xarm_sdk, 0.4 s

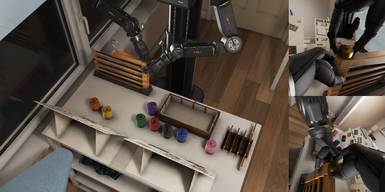R 416 -19 275, 0 1 -100, 50 87 1, 10, tips 6 24 105, 17 56 105, 5 38 58, -8 35 53, -18 33 48. L 418 -17 209, 0 -77 -64, -100 0 0, 23, tips 13 -19 104, 20 -55 106, 6 -55 105, -9 -36 47, -18 -35 43. Base. Camera 1435 551 1463, -53 -30 -79, -46 89 -4
right.set_servo_cartesian([415.7, -19.3, 274.8, 179.3, -0.4, 150.3])
right.set_gripper_position(104)
right.move_thumb(6.3, 24.3, 104.9)
right.move_index(17.3, 55.8, 105.3)
right.move_middle(5.3, 37.6, 58.1)
right.move_ring(-8.2, 34.7, 52.8)
right.move_little(-18.4, 33.3, 48.0)
left.set_servo_cartesian([417.7, -17.3, 209.2, 179.6, -50.0, -89.6])
left.set_gripper_position(242)
left.move_thumb(12.7, -19.3, 104.4)
left.move_index(20.0, -54.6, 105.8)
left.move_middle(5.7, -55.1, 105.4)
left.move_ring(-8.7, -36.1, 46.9)
left.move_little(-18.4, -35.4, 42.6)
base.move(0.0, 0.0, 0.0)

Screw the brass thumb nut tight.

right.set_servo_cartesian([415.3, -19.1, 275.2, 179.3, -0.4, 150.2])
right.set_gripper_position(116)
right.move_thumb(13.6, 20.9, 104.5)
right.move_index(11.5, 59.8, 105.3)
right.move_middle(5.3, 37.6, 57.3)
right.move_little(-18.2, 33.8, 47.6)
left.set_servo_cartesian([418.1, -17.3, 209.2, 179.6, -49.9, -89.6])
left.set_gripper_position(88)
left.move_thumb(15.4, -38.6, 99.3)
left.move_index(19.2, -44.8, 102.8)
left.move_middle(5.4, -48.8, 103.1)
left.move_ring(-9.0, -35.5, 46.6)
left.move_little(-18.0, -35.4, 42.5)
base.move(-0.2, -0.2, 0.0)
